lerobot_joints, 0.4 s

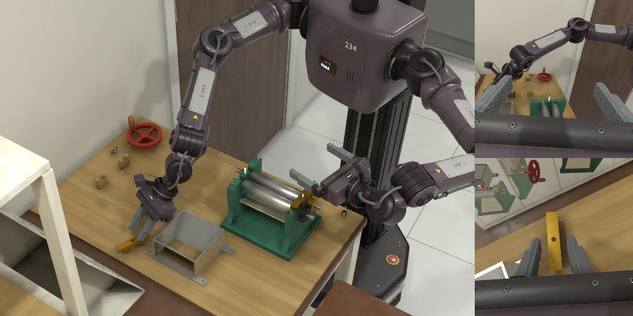R joints 91 7 -123 49 -43 -13 -31, 765 -125 68, 63 -12 -77, -19 -98 0, 34. L joints 64 67 -47 86 -66 70 -136, 500 223 376, -6 -100 -7, -100 5 6, 110. Torso joints 671. Base. Camera 1427 916 1432, -52 -52 -67, -71 70 0
{"right_j1.pos": 90.8, "right_j2.pos": 7.3, "right_j3.pos": -123.1, "right_j4.pos": 49.4, "right_j5.pos": -43.3, "right_j6.pos": -13.1, "right_j7.pos": -30.7, "right_grip.pos": 31, "left_j1.pos": 63.6, "left_j2.pos": 67.3, "left_j3.pos": -46.6, "left_j4.pos": 86.0, "left_j5.pos": -66.1, "left_j6.pos": 69.9, "left_j7.pos": -136.0, "left_grip.pos": 100, "t1.pos": 670.8, "forward.pos": 0.0, "left.pos": 0.0, "turn_left.pos": 0.0}

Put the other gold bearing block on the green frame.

{"right_j1.pos": 85.7, "right_j2.pos": 4.1, "right_j3.pos": -121.2, "right_j4.pos": 39.4, "right_j5.pos": -41.0, "right_j6.pos": -11.8, "right_j7.pos": -36.7, "right_grip.pos": 31, "left_j1.pos": 63.5, "left_j2.pos": 67.3, "left_j3.pos": -46.4, "left_j4.pos": 86.1, "left_j5.pos": -66.1, "left_j6.pos": 69.8, "left_j7.pos": -135.8, "left_grip.pos": 100, "t1.pos": 670.1, "forward.pos": 0.1, "left.pos": 0.0, "turn_left.pos": 0.0}
